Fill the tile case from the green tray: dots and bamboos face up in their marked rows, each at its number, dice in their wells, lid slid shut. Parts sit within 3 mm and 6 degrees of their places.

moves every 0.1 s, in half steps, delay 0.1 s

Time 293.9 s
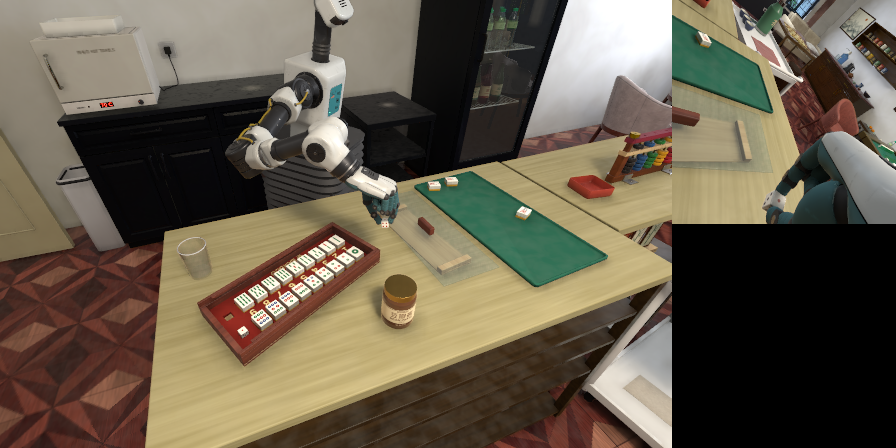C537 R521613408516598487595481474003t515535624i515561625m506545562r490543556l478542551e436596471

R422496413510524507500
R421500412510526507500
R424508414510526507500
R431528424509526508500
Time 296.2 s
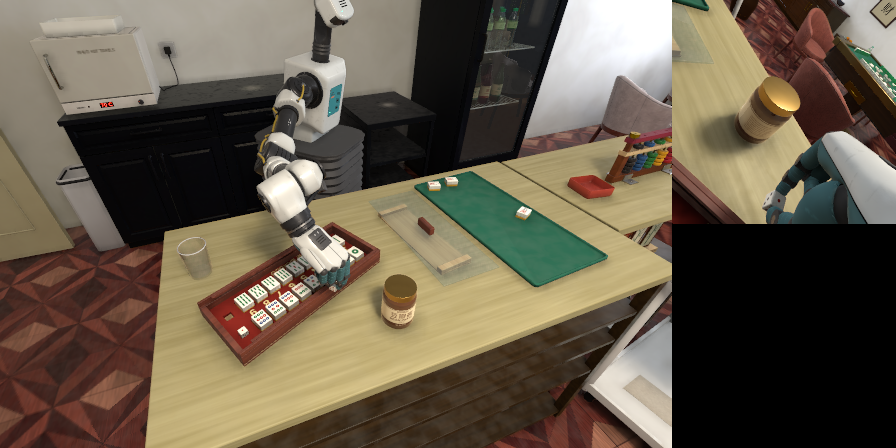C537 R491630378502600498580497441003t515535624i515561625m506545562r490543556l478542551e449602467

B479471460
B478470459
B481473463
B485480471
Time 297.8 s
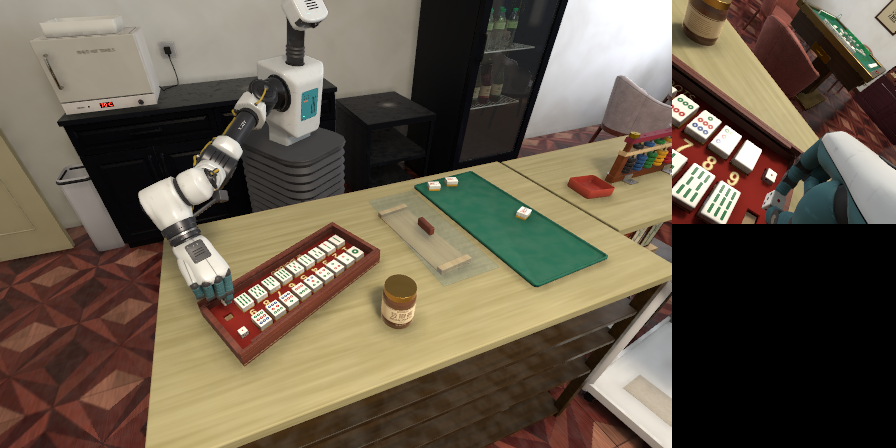C537 R439630371503600497570496429004t516535624i515561625m506545562r490543556l478542551e414602465

R490552505
R495546506
R499536504499498499500
R500526506
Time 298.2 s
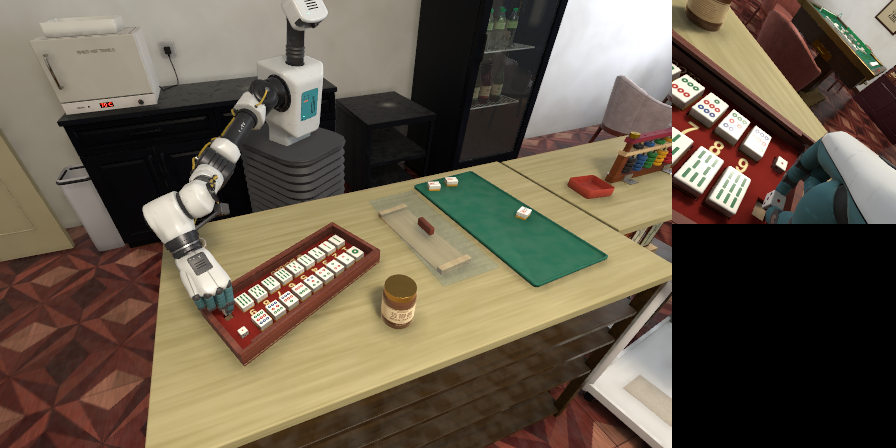C537 R437641371502600497570496429003t516535624i515561625m506545562r490543556l478542551e411606467

R500512506
hold
hold
hold
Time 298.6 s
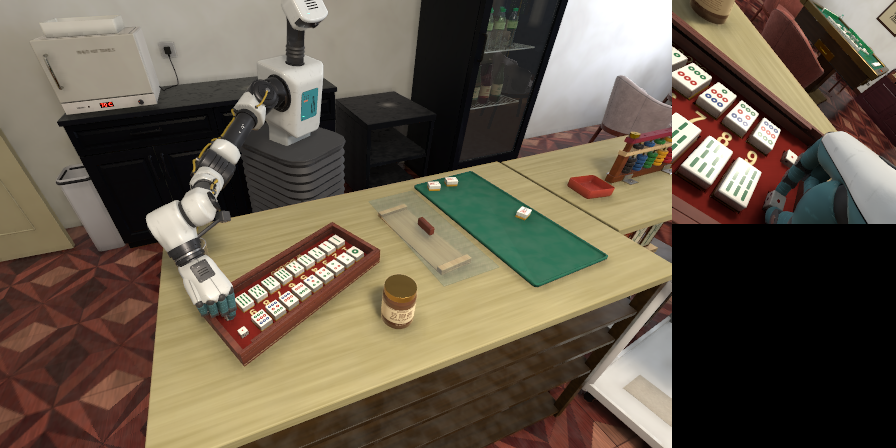C537 R437644371503600496571495430004t516534624i516560625m506545562r490543556l478542551e411607467

R500496506497502500500
hold
hold
hold
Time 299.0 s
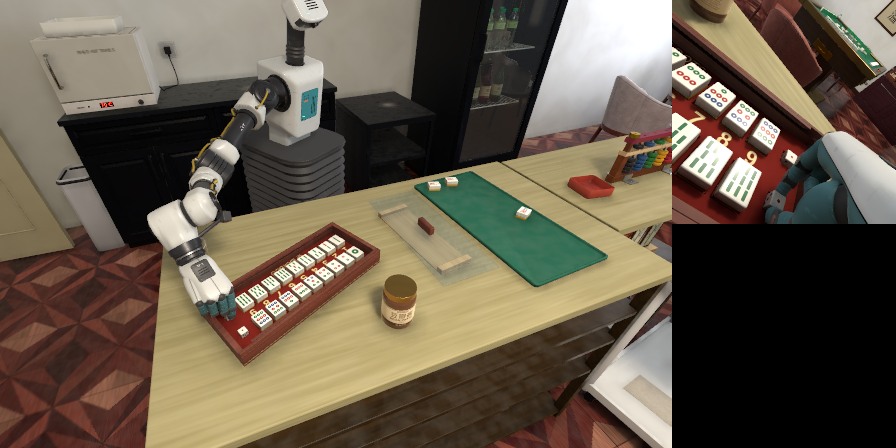C537 R437644371503600495570495429004t515535624i516561625m506545562r490543556l478542551e409607468

R499488504
R499482501
R499482501
hold
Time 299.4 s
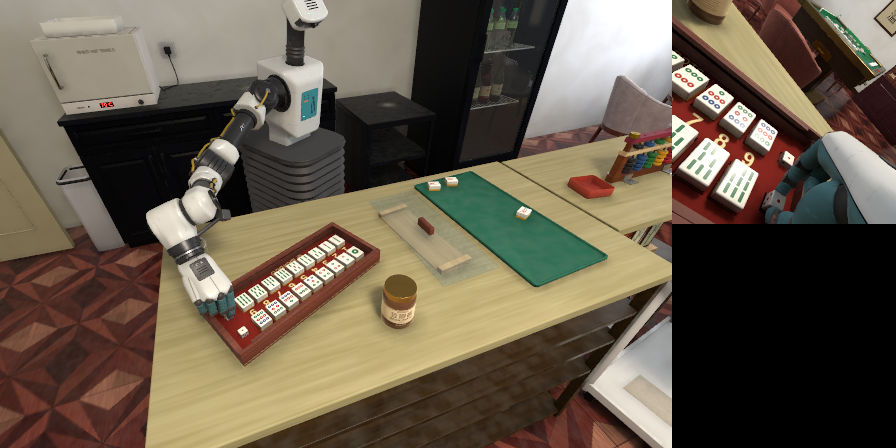C537 R437642370503600495570495429004t516534624i516561625m506545562r490543556l478542551e410606468

hold
R500496506500500500500
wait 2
R497496503503500503500
R500500503506498505500
R502504504506498503500
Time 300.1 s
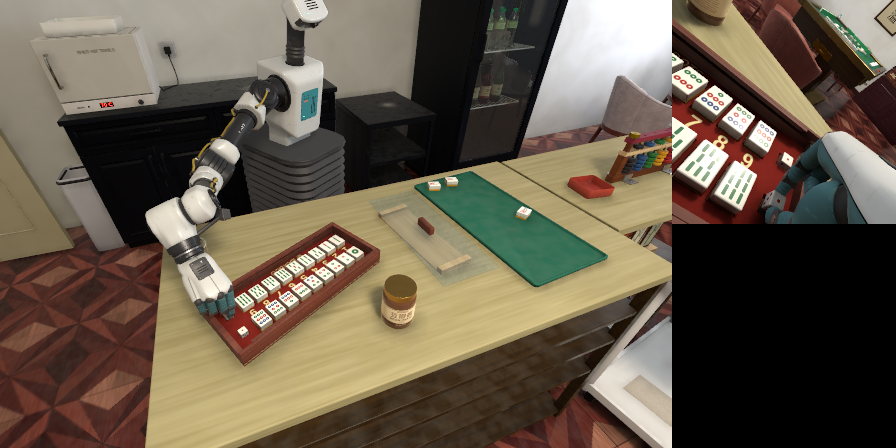C537 R437642370502600496570496429004t516534624i516561625m506545562r490543556l478542551e411606467

R503508506
hold
hold
hold
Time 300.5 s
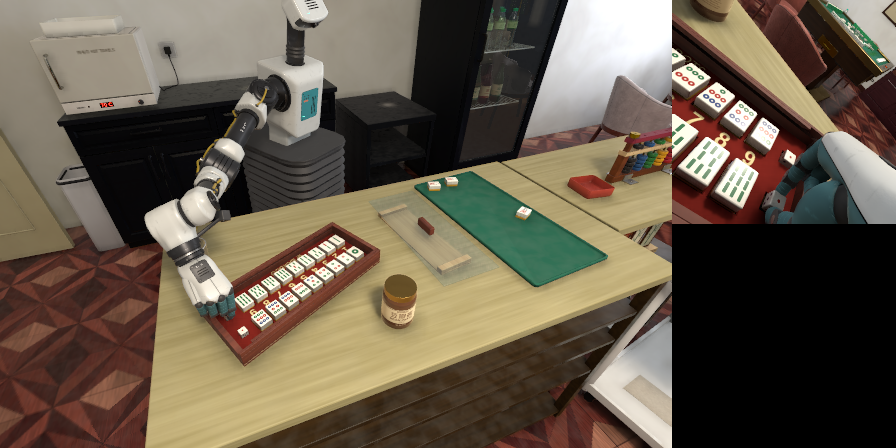C537 R437643370501600499571498430004t516534624i516560625m506545562r490543556l478542551e415606466

hold
hold
Rt501507498i501494498
R500492506t501500500i500499500
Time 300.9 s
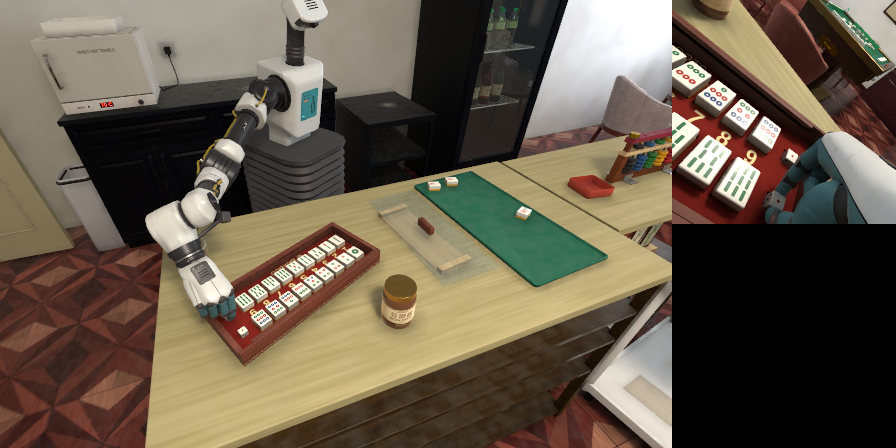C537 R437644370501600499571499430004t516534624i516560625m506545562r490543556l478542551e415606466

R500490506t500498500i500502500
R499488504t500497500i500504500
R499482504
R500474506t500497500m500500501
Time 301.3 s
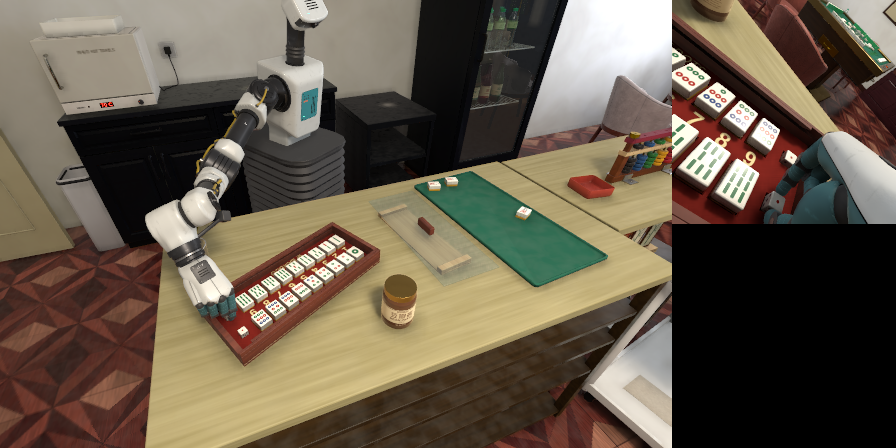C537 R437643370501600499571498430009t516531625i516563625m506545562r490543556l478542551e415605466

R499458507m500499505r500498504l501498503
R503446508m500499504l500499503
R522436520m500499507r500498507l500499504
R544436532t499499500m500500504r500500504
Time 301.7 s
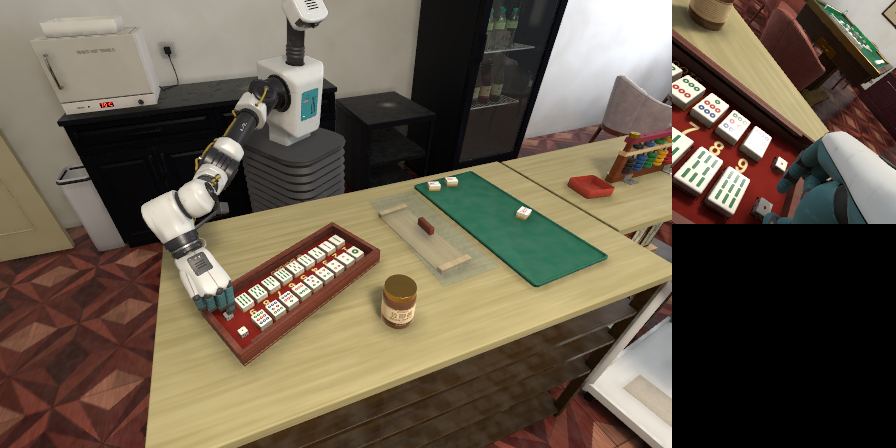C537 R438635371501600499571498430011t516529625i516565625m506544566r490541559l478541554e414603465

R560454541m500501504r500500504
R561476542m500500502l500500502
R544494532m500500502r500500502
Rm500500502r500500502
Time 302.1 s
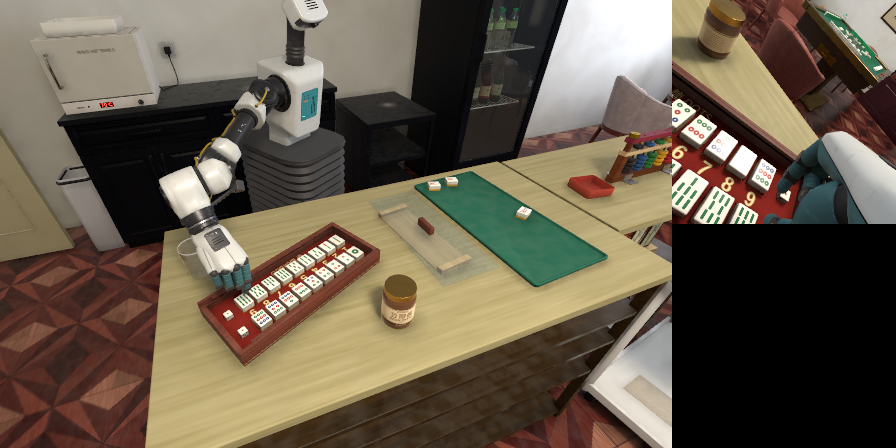C537 R448628377501600498571498430012t515528625i516565625m506544571r490541564l478540556e411606467

Rm500500502l501500501
Rm500500502r500499501
hold
Rl500499501
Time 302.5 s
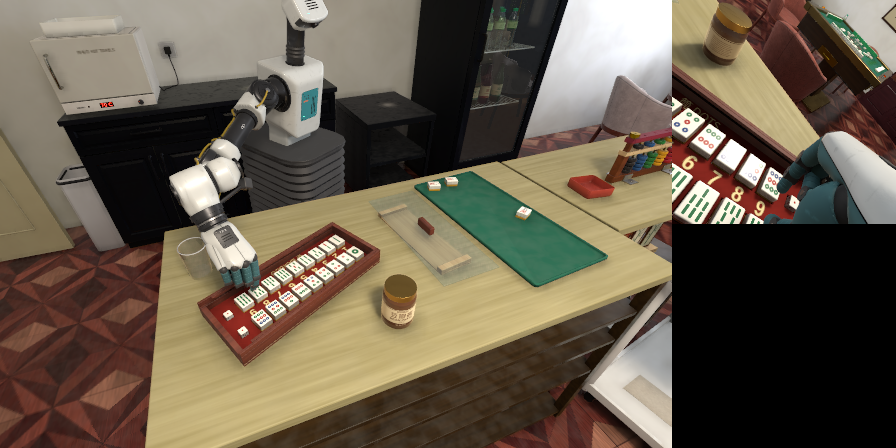C537 R450628378501600499571498430012t515528625i516565625m506544574r490540566l478540558e411606467

hold
R499494501
Rl501500501
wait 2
Ri499501501
Rt500496501i500506502m499500505
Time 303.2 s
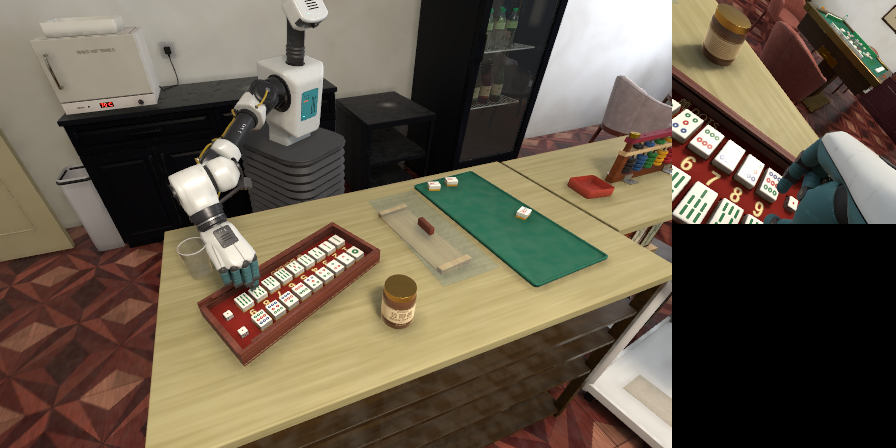C537 R450627378501600499571498430012t515528625i516565625m506544574r490540566l479539559e411606467

Rt500484502i500519502m499505523
Rt500471501i505530501m498528544
Rt501469498i506528498m498548543
Rt500476496i506520496m500554524
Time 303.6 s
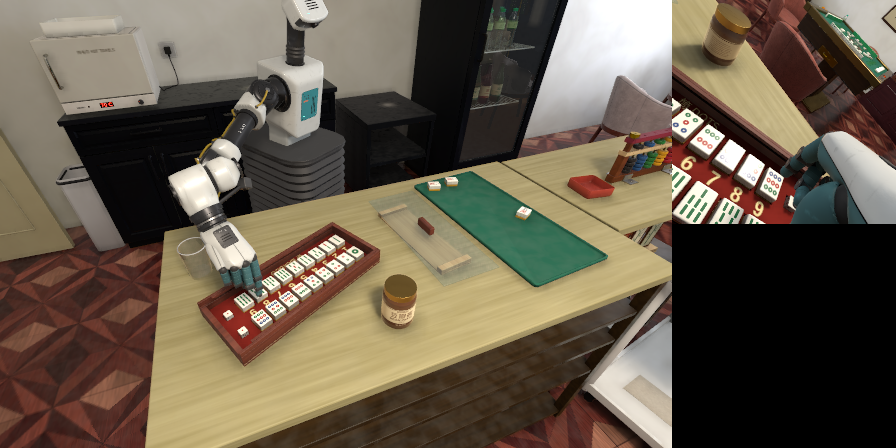C537 R450627378501600499571498430055t515506627i518592628m503559612r490540566l479539559e411606467

Rt500487497i505510497m503531506
Rm502517500
hold
R502496507t500505501i500497500m501493500
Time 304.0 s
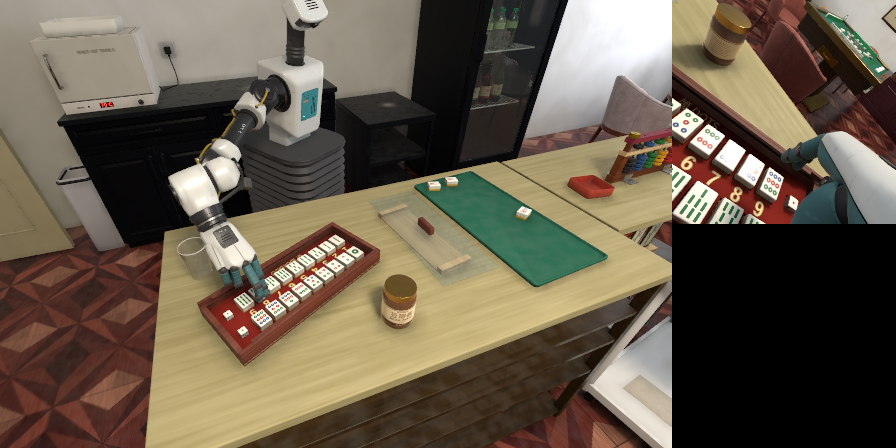C537 R450627378501600499571498430096t515488623i524601626m506605626r490540566l479539559e411606467

R519496518500494500500t500511502i500491500m500489500
R541498529500488500500t500515501m500489500
R569498544500480500500t500512500i500495498m500489500
R585498553500474500500t500509500i500493499m500489500
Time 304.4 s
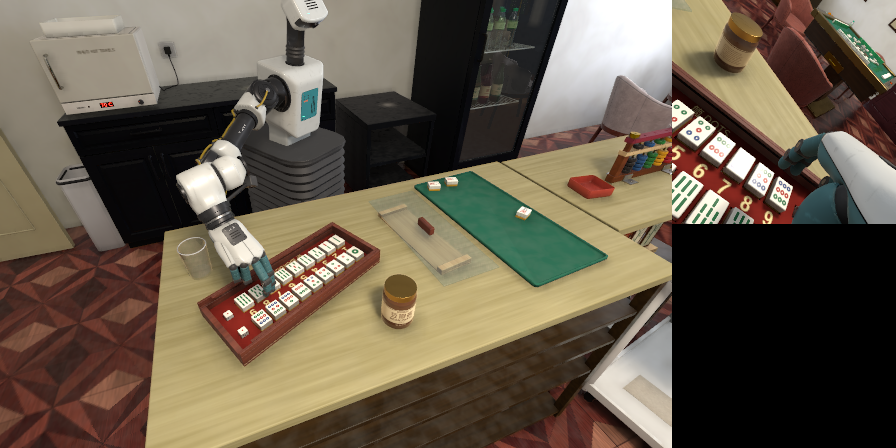C537 R455628381501600499575499433076t515502625i523592626m506593626r490540566l479539559e411607467

R599498561499470499500t500511500i500490500m500488500
R603498565499468499500t500511500i500488500m500489500
R605498566500468500500t500509500i500490500m500495500
R605498566501468499500t500502500i500495500m500497500
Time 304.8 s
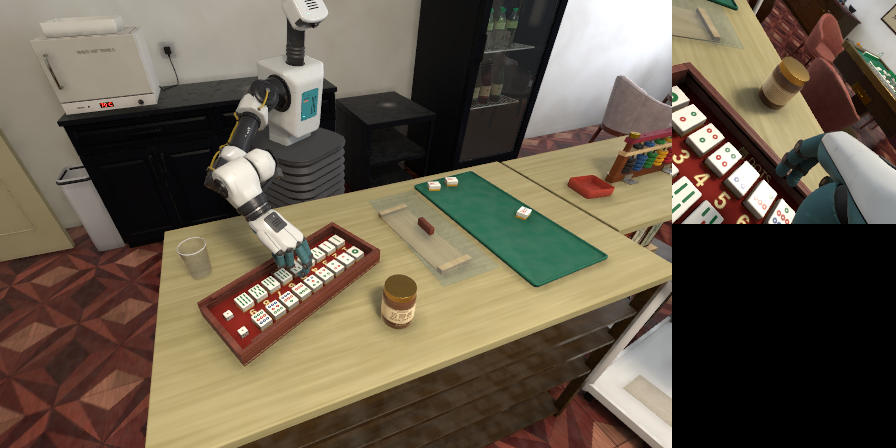C537 R475628393501600498587498450050t515514625i523580626m506578626r490540566l479539559e418613468

R606498564501468499500t500502500i500498500
R603498565500468500500t500502499i500498499m500496499
R605498566500468500500i500499500m500499500
R603498565500468500500
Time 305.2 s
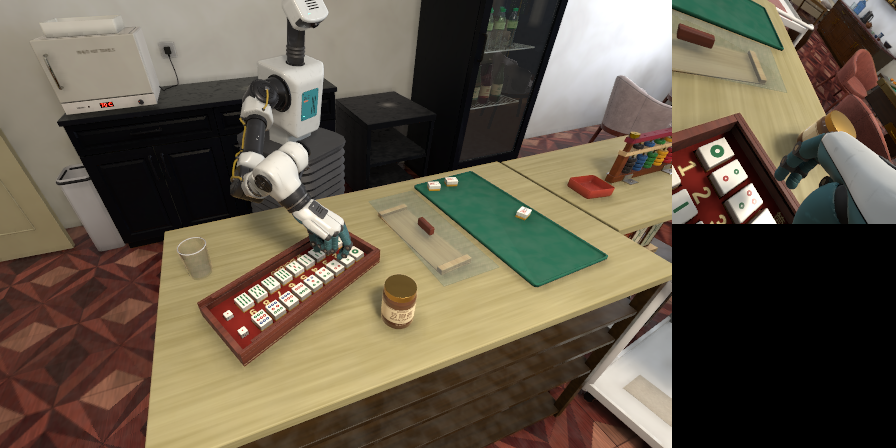C537 R496629405502600499595498470043t515518624i523575625m506575625r490540566l479539559e433619469

R603498565501468499500i500501500m500501500
R606500564501468499500
R606500564499468499500
R603500565499468499500
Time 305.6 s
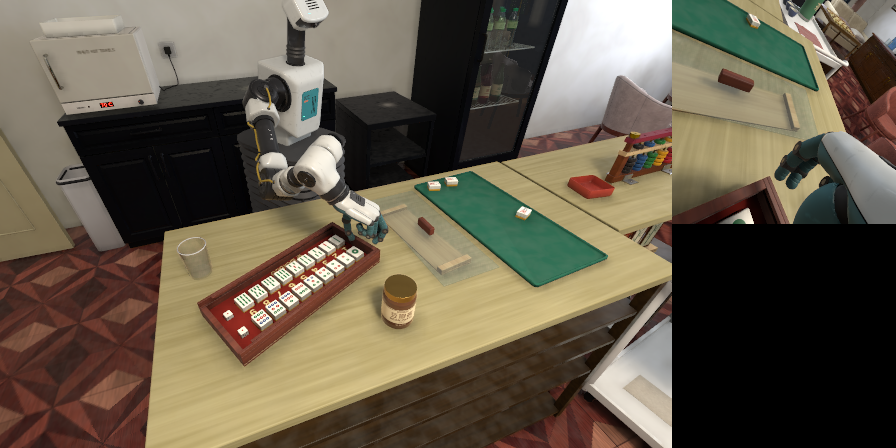C537 R517629418502600500600498492043t515518624i523576625m506576625r490540566l479539559e452622474

R603498565499468499500
R603498565501468499500
R605498566501468499500
R603498565500468500500
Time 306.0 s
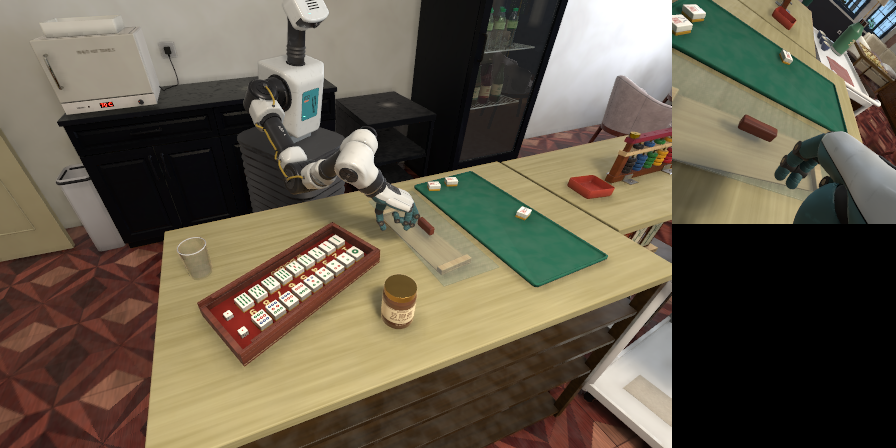C537 R538630430503600501599497514043t515518624i523576625m506576625r490540566l479539559e471620480

R598500559499470499500
R589502554499472499500
R567510542499480499500
R547516532500488500500
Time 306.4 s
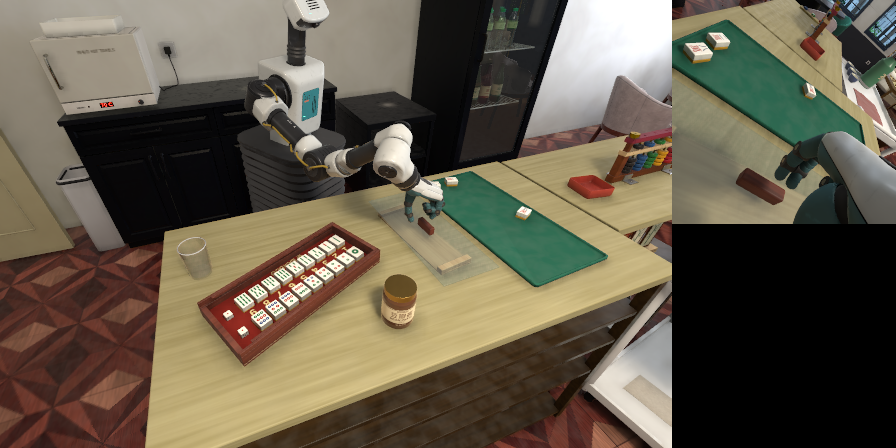C537 R558631442503600501594497535043t515518624i523576625m506576625r490540566l479539559e489610488

R522512517
hold
R499496504499500499500
hold
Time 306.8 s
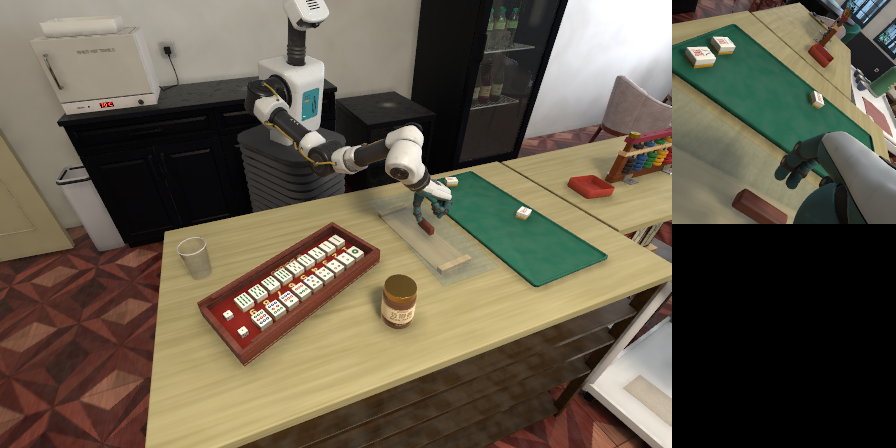C537 R561633444503600501593497537043t515518624i523576625m506576625r490540566l479539559e490609489

hold
R497514503t500504500i500496500m500495500
R496530502
R496540502i500496500m500495500
